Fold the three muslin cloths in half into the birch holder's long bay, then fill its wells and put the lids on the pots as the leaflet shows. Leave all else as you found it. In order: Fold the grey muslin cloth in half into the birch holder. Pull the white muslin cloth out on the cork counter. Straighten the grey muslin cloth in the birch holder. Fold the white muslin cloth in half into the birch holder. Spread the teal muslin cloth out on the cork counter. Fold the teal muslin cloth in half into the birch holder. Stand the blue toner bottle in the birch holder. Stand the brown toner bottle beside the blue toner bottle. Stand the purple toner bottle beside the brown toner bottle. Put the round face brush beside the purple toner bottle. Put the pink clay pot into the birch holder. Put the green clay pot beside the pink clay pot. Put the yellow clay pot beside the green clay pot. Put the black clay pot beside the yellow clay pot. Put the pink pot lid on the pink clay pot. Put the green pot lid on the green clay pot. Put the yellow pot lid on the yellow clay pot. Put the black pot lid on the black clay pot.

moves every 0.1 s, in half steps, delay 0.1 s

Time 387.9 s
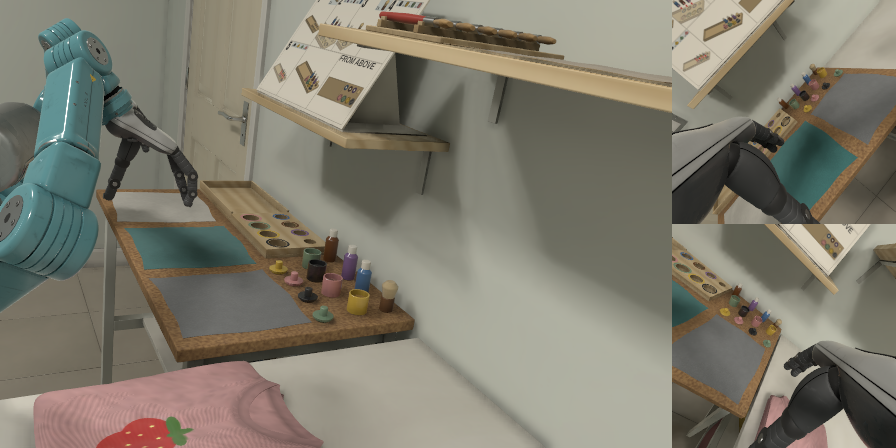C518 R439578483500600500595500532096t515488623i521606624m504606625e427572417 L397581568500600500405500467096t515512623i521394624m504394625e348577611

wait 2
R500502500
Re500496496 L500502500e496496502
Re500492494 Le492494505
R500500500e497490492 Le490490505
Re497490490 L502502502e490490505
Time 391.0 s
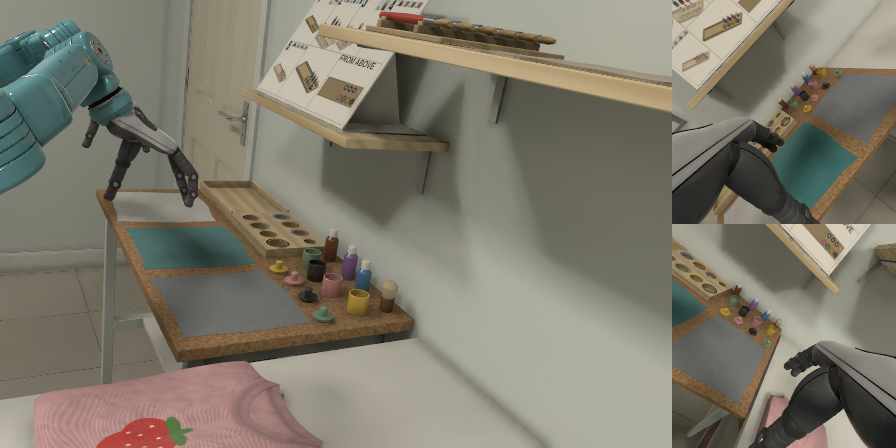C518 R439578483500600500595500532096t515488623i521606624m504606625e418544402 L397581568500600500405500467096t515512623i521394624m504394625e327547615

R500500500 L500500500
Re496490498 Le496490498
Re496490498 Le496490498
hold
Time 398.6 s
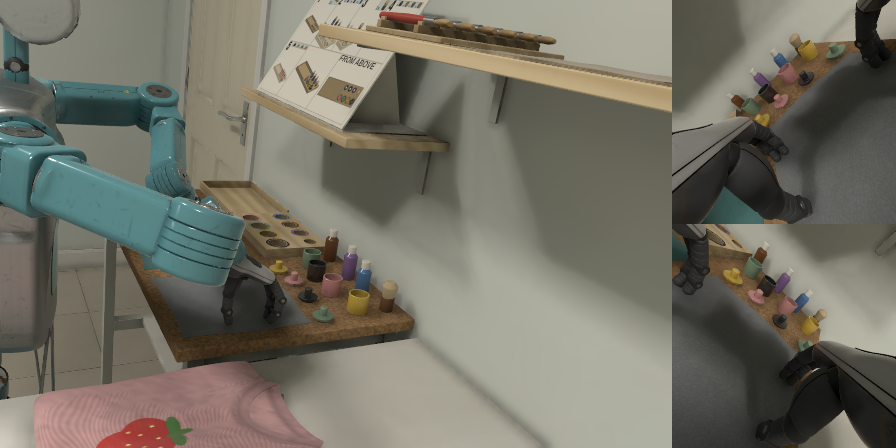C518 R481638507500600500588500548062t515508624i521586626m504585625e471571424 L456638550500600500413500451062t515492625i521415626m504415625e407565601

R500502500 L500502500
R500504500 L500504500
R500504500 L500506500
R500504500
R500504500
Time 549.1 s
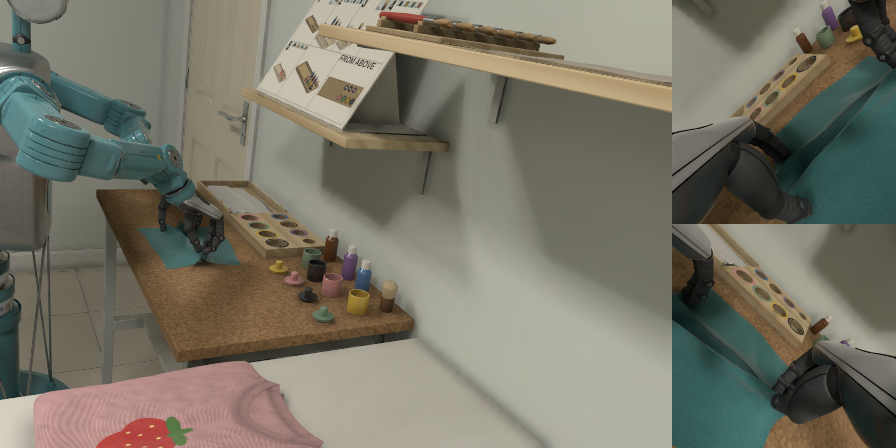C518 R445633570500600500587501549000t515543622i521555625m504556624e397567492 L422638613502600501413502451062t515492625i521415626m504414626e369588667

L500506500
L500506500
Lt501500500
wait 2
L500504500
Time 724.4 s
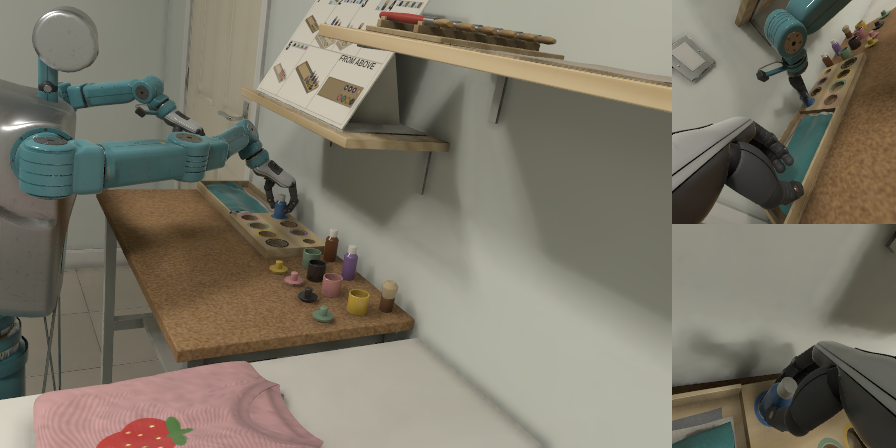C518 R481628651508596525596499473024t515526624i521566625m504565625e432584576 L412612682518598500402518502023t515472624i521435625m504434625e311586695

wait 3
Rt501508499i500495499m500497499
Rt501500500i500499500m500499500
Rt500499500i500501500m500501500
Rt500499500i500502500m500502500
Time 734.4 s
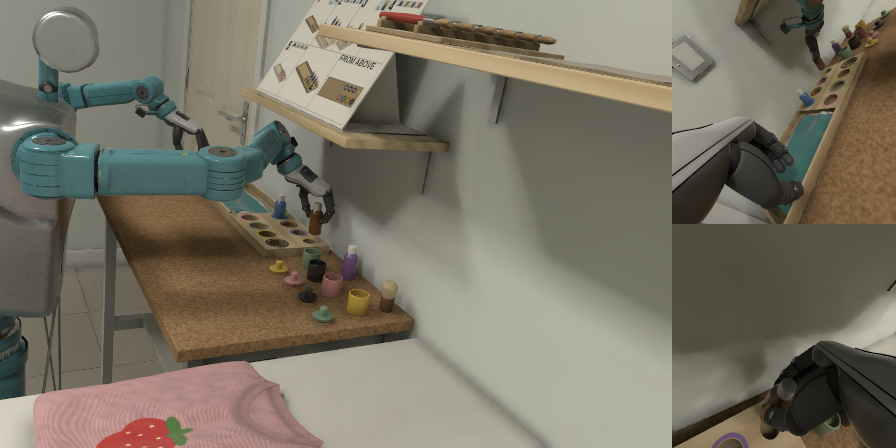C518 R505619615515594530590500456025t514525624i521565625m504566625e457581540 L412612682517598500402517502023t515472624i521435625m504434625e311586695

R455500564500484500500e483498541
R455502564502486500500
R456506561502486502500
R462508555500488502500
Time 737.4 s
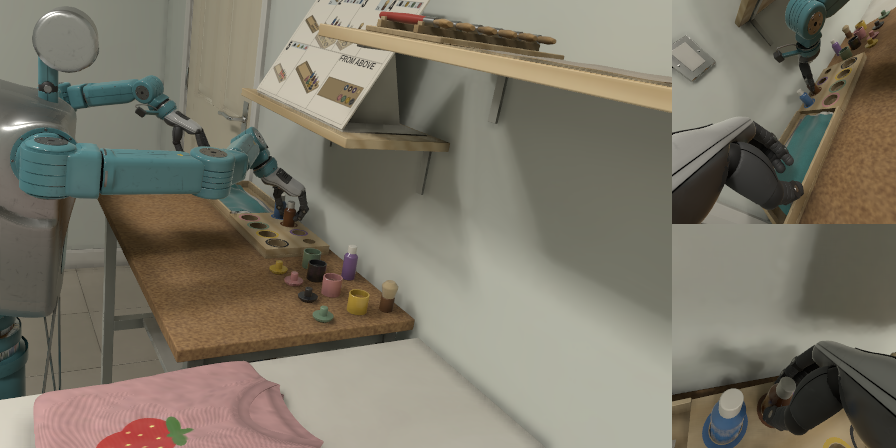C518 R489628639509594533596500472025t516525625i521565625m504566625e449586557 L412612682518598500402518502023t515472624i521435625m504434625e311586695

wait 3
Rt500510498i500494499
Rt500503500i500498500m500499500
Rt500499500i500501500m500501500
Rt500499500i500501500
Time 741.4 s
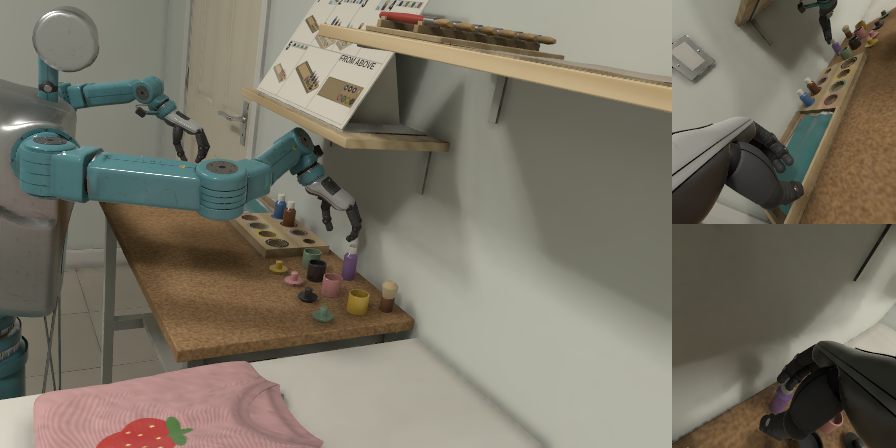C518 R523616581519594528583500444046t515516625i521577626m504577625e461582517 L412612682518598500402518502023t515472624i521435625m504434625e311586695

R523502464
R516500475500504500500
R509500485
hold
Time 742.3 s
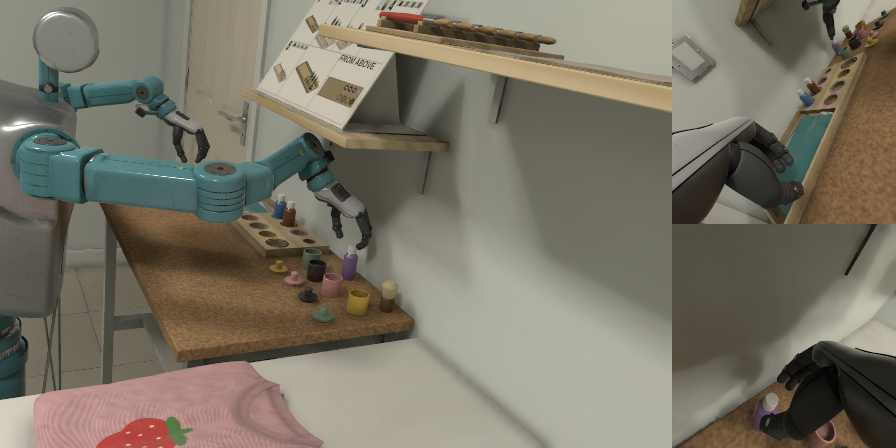C518 R527617576520594528581500441046t515516625i521577626m504577625e461582514 L412612682517598500402517502023t515472624i521435625m504434625e311586695

R508526505
R506534504
R504538502500500498500
R502536500
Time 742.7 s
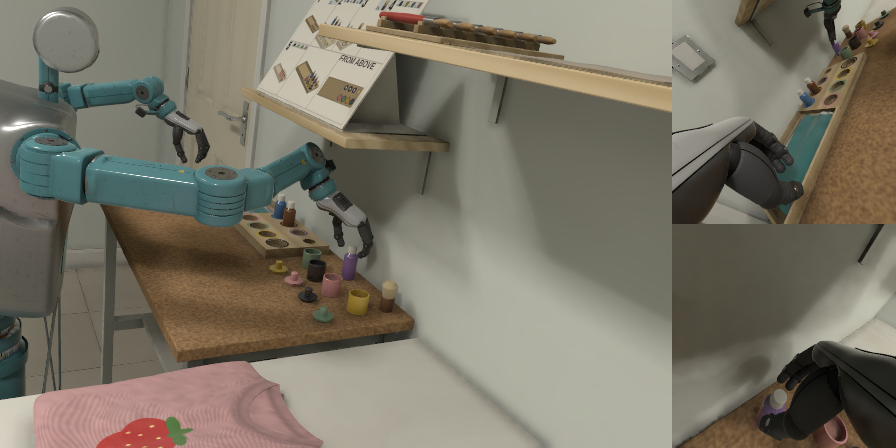C518 R528623577520594527581500441046t515516625i521577626m504577625e461584515 L412612682517598500402517502023t515472624i521435625m504434625e311586695

R502530500
R502522500
R500518500
hold
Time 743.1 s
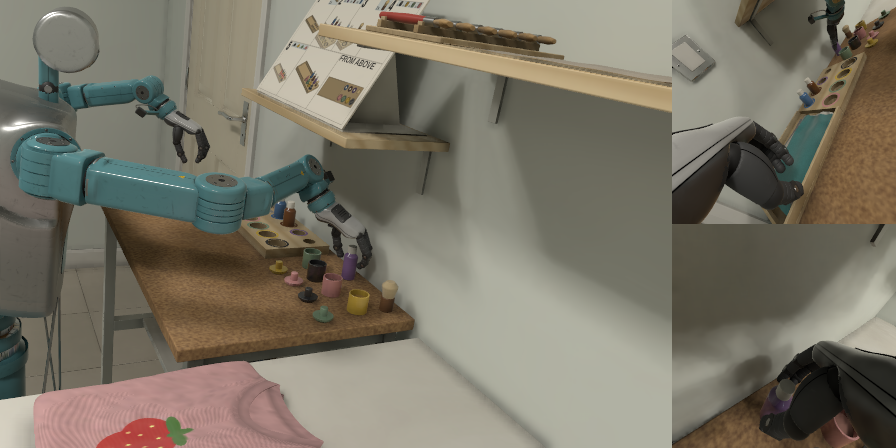C518 R529629577521594527581499441046t515516625i521577626m504577625e461588515 L412612682517598500402517502023t515472624i521435625m504434625e311586695

R500502500
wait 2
Rt500505500i500496500m500497500
Rt500507500i500494500m500495500
Rt500507500i500494500m500495500
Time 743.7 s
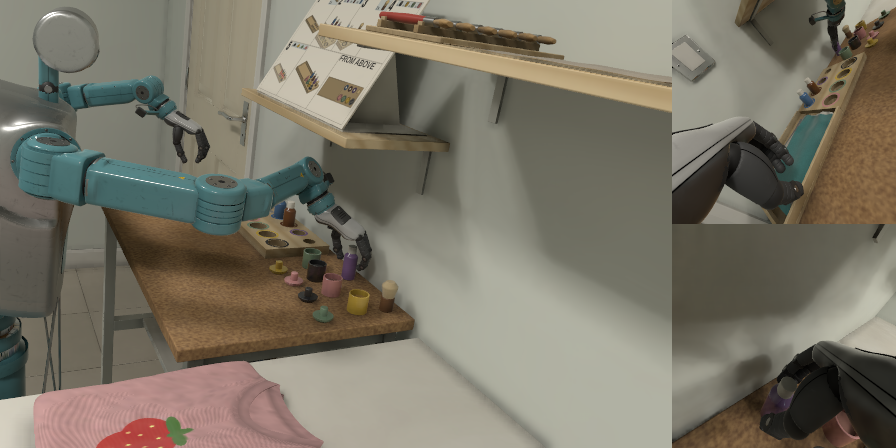C518 R529630577521594527581499441042t515518625i521575626m504576625e461588515 L412612682517598500402517502023t515472624i521435625m504434625e311586695

Rt500506500i500494500m500495500
Rt500505500i500494500m500495500
Rt500505500i500494500m500495500
Rt500505500i500493500m500495500
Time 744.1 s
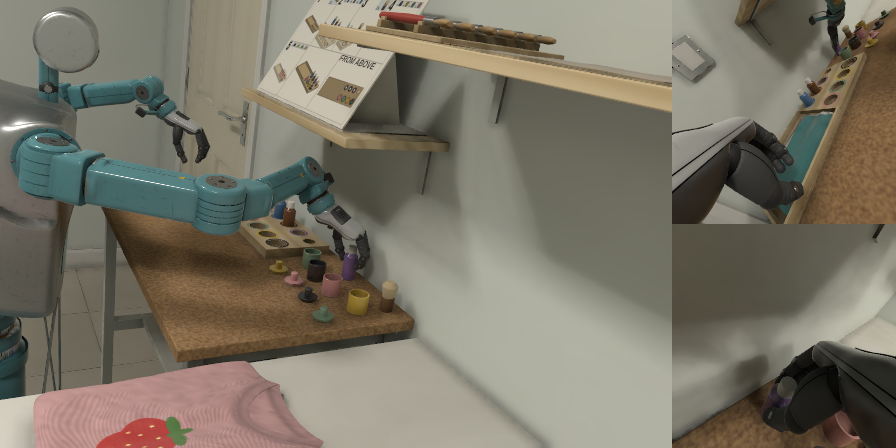C518 R529630577521594527581499441028t515525625i521567626m504569625e461588515 L412612682517598500402517502023t515472624i521435625m504434625e311586695

Rt500500499i500499500m500498500
Rt500508498i500495498m500498499
Rt501514496i499492497m500497498
Rt502519495i499489496m500496498
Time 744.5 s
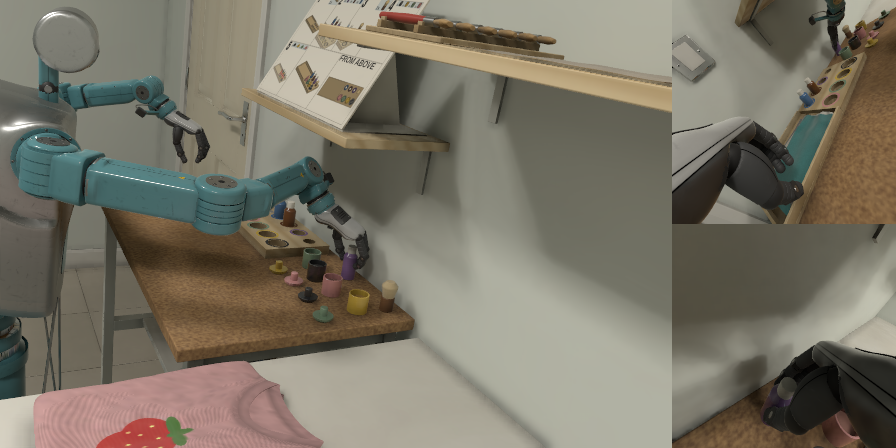C518 R529630577521594527581499441025t515526624i521565625m504567625e461588515 L412612682517598500402517502023t515472624i521435625m504434625e311586695

Rm500495498
Rt502517496
hold
hold
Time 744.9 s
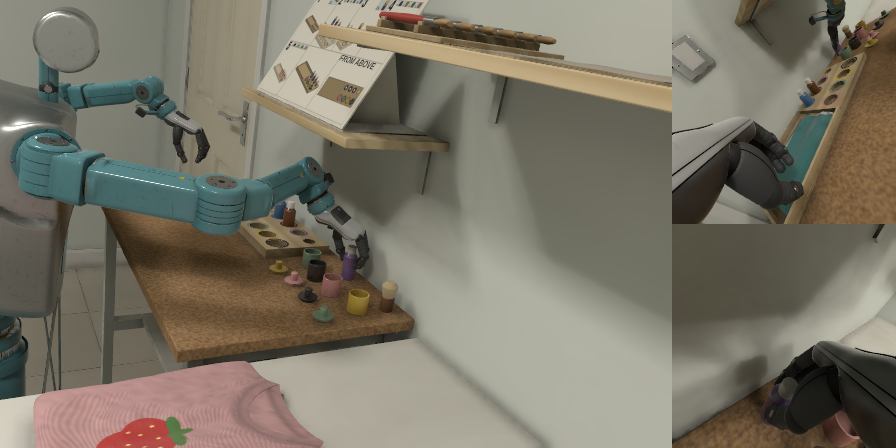C518 R529630577521594527581499441024t515527624i521565625m504567625e461588515 L412612682517598500402517502023t515472624i521435625m504434625e311586695

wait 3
R500490500
R498476500500498500500
R496460502500496502500e500476496
R493454509500494502500e500472500
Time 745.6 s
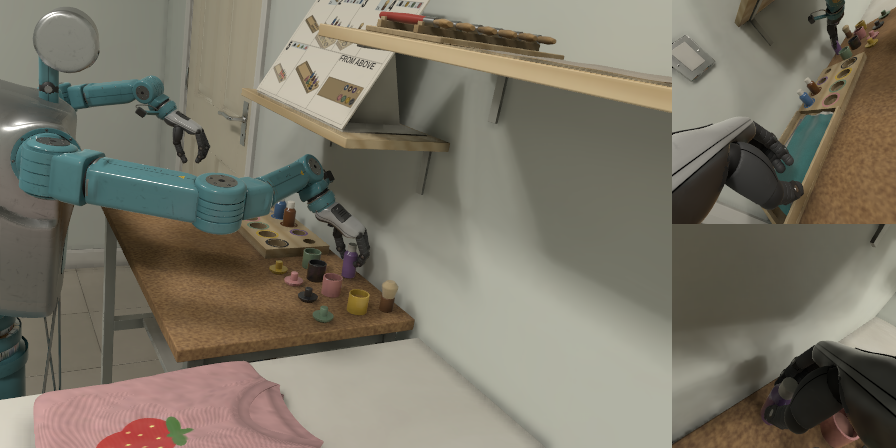C518 R529627577521594528581499441024t515527624i521565625m504567625e461588515 L412612682517598500402517502023t515472624i521435625m504434625e311586695

R482460527500490502500e501478508
R468472549500488500500e502488522
R460484561500488500500e500494528
R457492567500488500500e499496534
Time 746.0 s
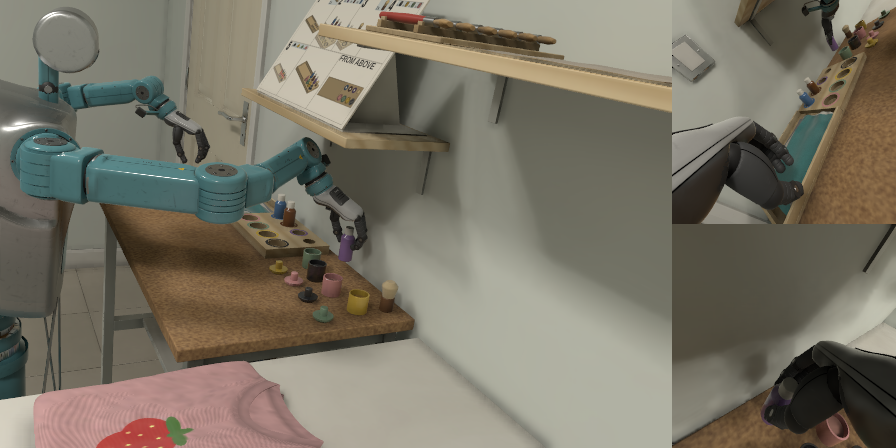C518 R524619584518594529585500448024t515527624i521565625m504567625e461583518 L412612682517598500402517502023t515472624i521435625m504434625e311586695

R457500567500488500500e497498536
R459500567500486500500
R457500567500486500500
R457502567500488500500
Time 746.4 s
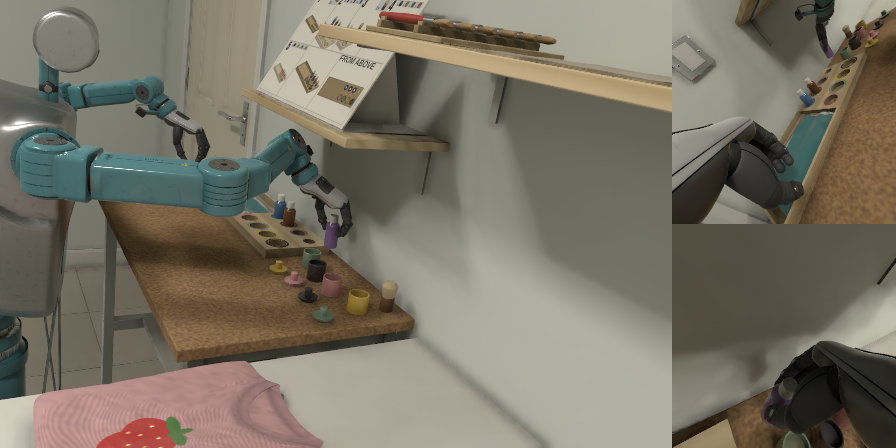C518 R516618596515594530589500455024t515527624i521565625m504567625e460582525 L412611682517598500402517502023t515472624i521435625m504434625e311586695

R457502567500488500500
R459500567502486502500
R459500567502486502500e489494545
R459502565500488500500e487494545
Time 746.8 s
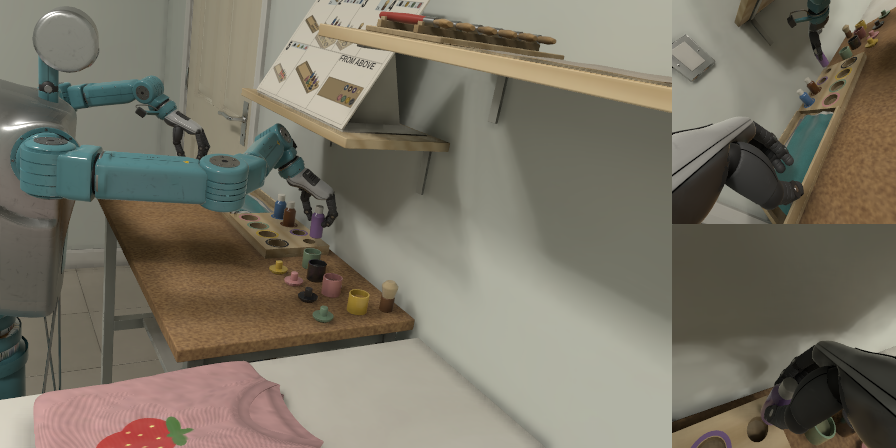C518 R506619611512594532593500463024t515527624i521565625m504567625e459583534 L412612682517598500402517502023t515472624i521435625m504434625e311586695

R462506557500490498500e489500541
R469512544500492500500e490506533
R476512532500494500500e492504523
R482510521
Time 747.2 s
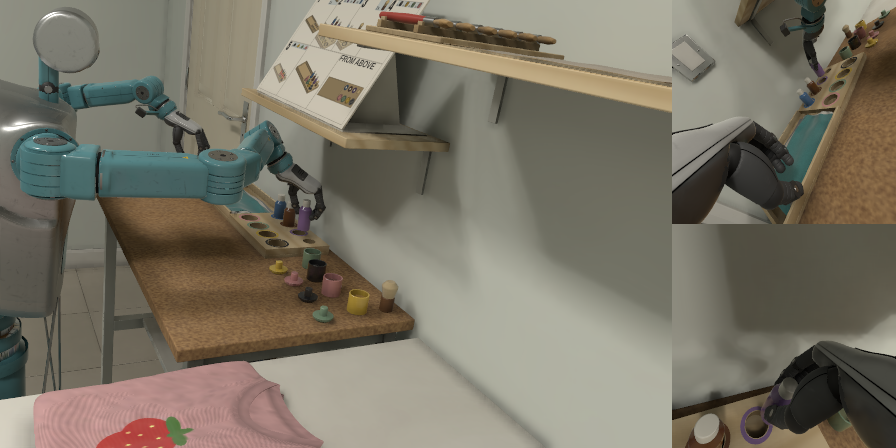C518 R498620623510594533596500471024t515527624i521565625m504567625e456583542 L412612682517598500402517502023t515472624i521435625m504434625e311586695

R491506511
R498504504
hold
hold
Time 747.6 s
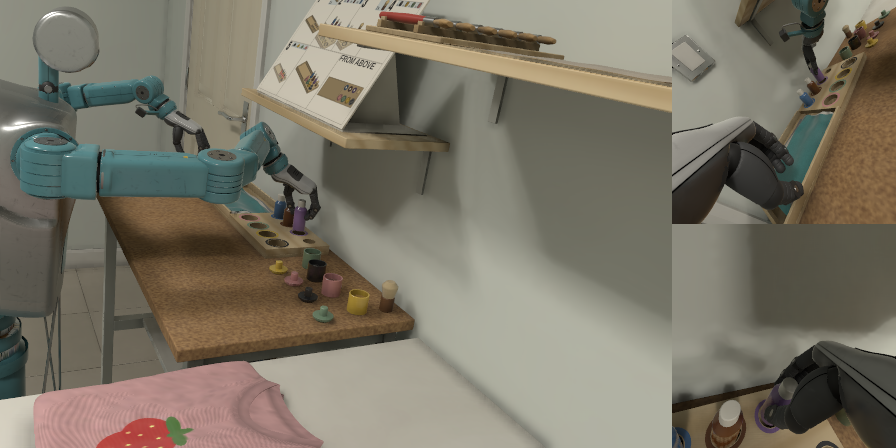C518 R496622626509594533596500472024t515527624i521565625m504567625e455584545 L412612682517598500402517502023t515472624i521435625m504434625e311586695

hold
R500500500
R500502500
R500504500
R500508500
R500510500
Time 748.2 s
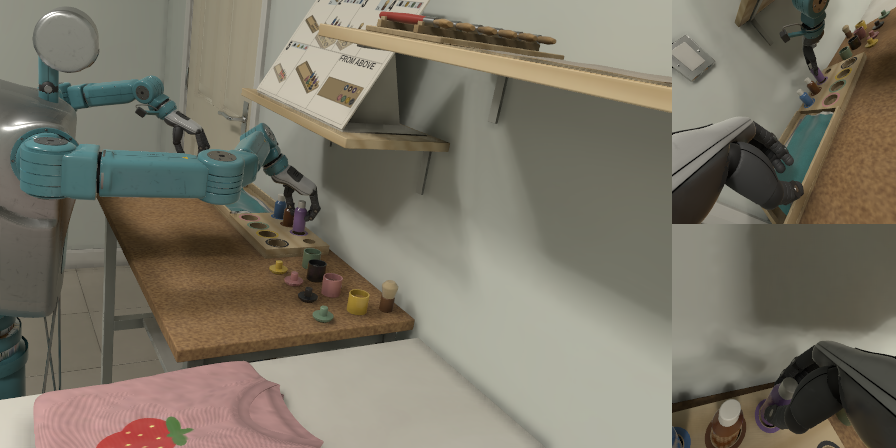C518 R496623626509594533596500472024t515527624i521565625m504567625e455584545 L412612682517598500402517502023t515472624i521435625m504434625e311586695

R500510500
R500510500t501516495
R500510500
R500510500
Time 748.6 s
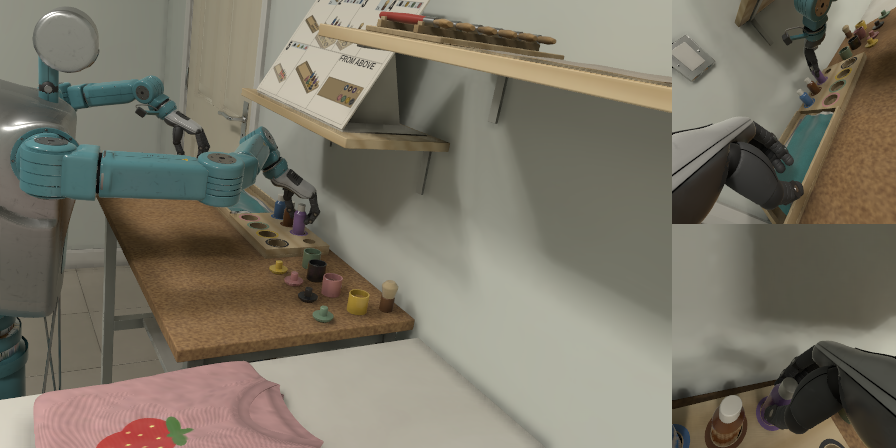C518 R496625626509594533596500472024t515527624i521565625m504567625e455585545 L412612682517598500402517502023t515472624i521435625m504434625e311586695

R500510500
R500510500
R500510500
R500510500
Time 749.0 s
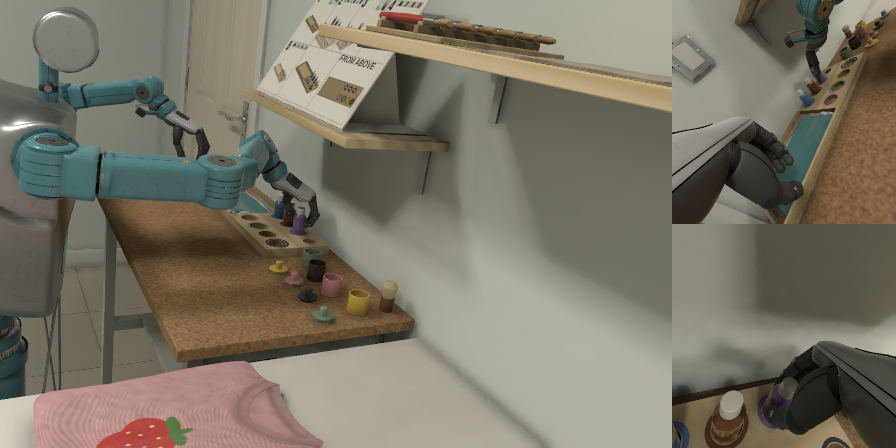C518 R496627626509594533596500472024t515527624i521565625m504567625e455586545 L412612682517598500402517502023t515472624i521435625m504434625e311586695

R500510500
R500508500
hold
R500500500
hold
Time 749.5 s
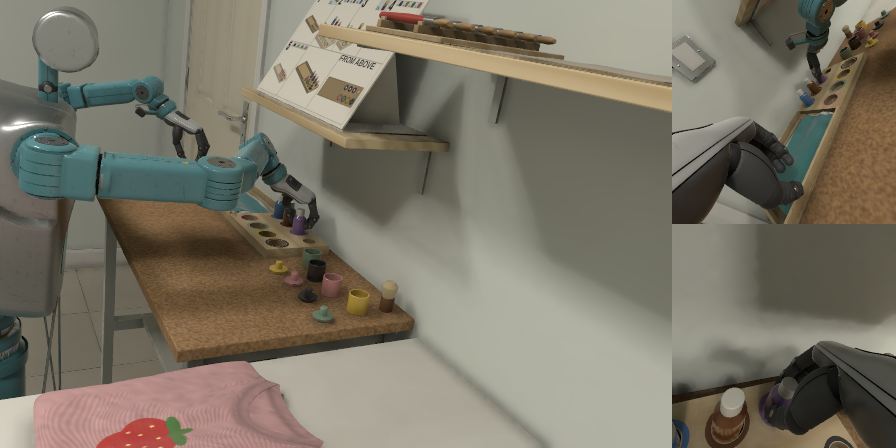C518 R496628626510594533596500472024t515527624i521565625m504567625e455587545 L412611682518598500402518502023t515472624i521435625m504434625e311586695

hold
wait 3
R500500498t501509498i500494499m500497499
Rt500501500i500499500m500499500
Rt500499500i500501500m500501500
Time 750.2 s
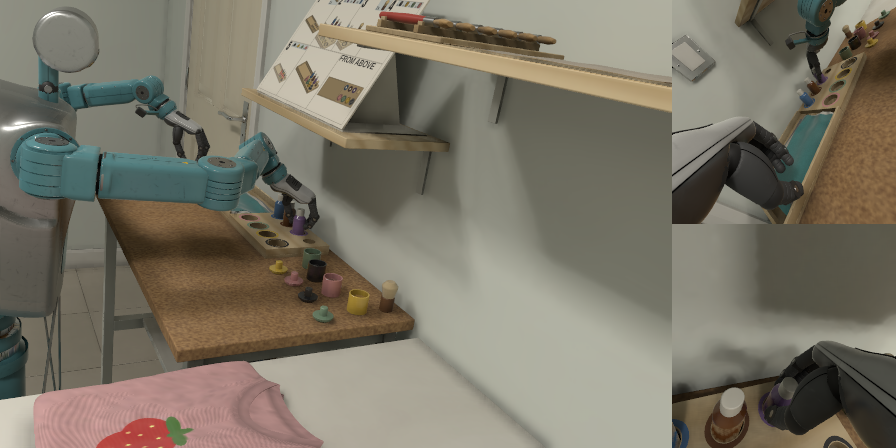C518 R496628626509594533596500472025t515527624i521566625m504567625e455587545 L412612682517598500402517502023t515472624i521435625m504434625e311586695

Rt500499500i500501500m500502500
Rt500498500i500502500m500502500
Rt500498500i500503500m500503500
Rt500492500i500509500m500508500
Rt500490500i500511500m500510500
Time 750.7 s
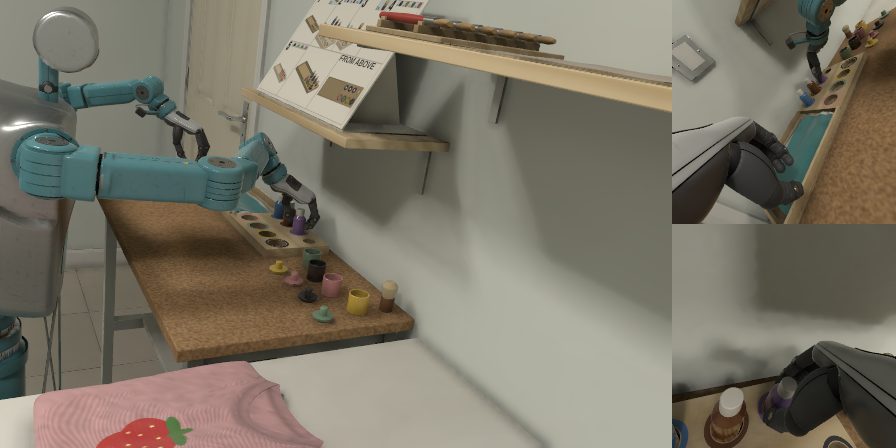C518 R496628626509594533596500472031t515523624i521569625m504571625e455587544 L412612682517598500402517502023t515472624i521435625m504434625e311586695

Rt500492500m500507500
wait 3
Rm501500500
hold
R500494500
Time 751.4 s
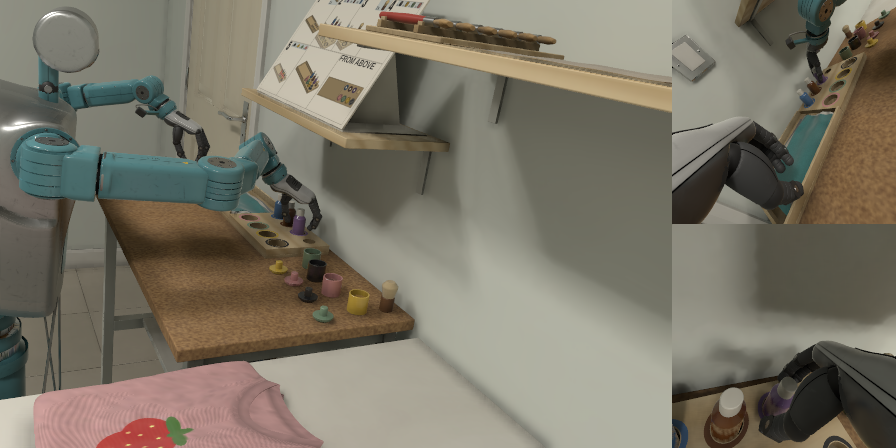C518 R496628626509594533596500472050t515514624i521579626m504579625e455587544 L412612682517598500402517502023t515472624i521435625m504434625e311586695

R500484500
R498468500500498500500
R498452498
R505448486500500500500
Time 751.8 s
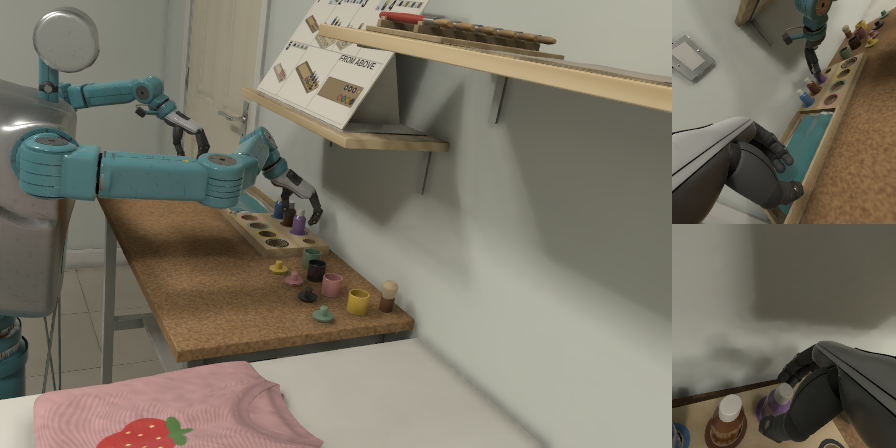C518 R496623626509594533596500473050t515514624i521579626m504579625e455586544 L412612682517598500402517502023t515472624i521435625m504434625e311586695

R519458460500504500500
R531474437500508500500
R540490423500510500500e517492439
R542496421500510500500
